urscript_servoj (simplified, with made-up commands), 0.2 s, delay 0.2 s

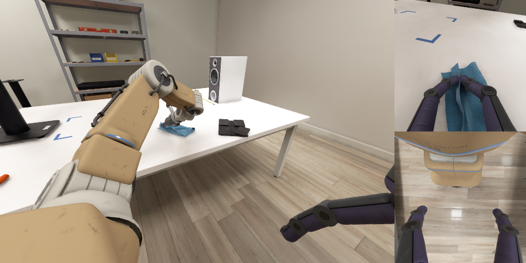R joints 159 -18 -115 56 84 115 -122, 316 44 187, -17 0 -99, 0 100 0, 126, tips 0 -74 146, 0 74 147. L joints -21 132 -4 75 -67 -11 -59, 361 814 26, -18 82 -54, 96 27 10, 0, tips 0 6 148, 0 -9 148. Torso joints 35. Camera 178 84 361, 41 79 -46, 89 -46 0
right: servoj([2.7675, -0.3217, -2.0000, 0.9719, 1.4658, 1.9985, -2.1377])
right: rq_move(0)
right: set_thumb([0.000, -0.074, 0.146])
right: set_index([0.000, 0.074, 0.147])
left: servoj([-0.3637, 2.2964, -0.0749, 1.3020, -1.1772, -0.1876, -1.0216])
left: rq_move(255)
left: set_thumb([0.000, 0.006, 0.148])
left: set_index([0.000, -0.009, 0.148])
set_torso([0.035])

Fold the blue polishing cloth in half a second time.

left: servoj([-0.1941, 2.2102, -0.0852, 1.4187, -1.1944, -0.3087, -0.7877])
left: set_thumb([0.000, -0.008, 0.141])
left: set_index([0.000, 0.010, 0.140])
